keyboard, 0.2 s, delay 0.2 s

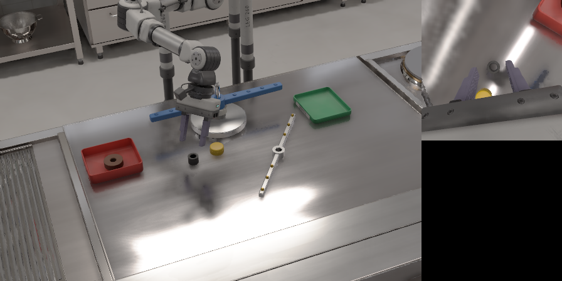R -96 1075 1446, -19 90 -38, -90 -1 44, 49. Camera 1152, -3 60 80, 100 4 0

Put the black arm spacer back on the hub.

> s1
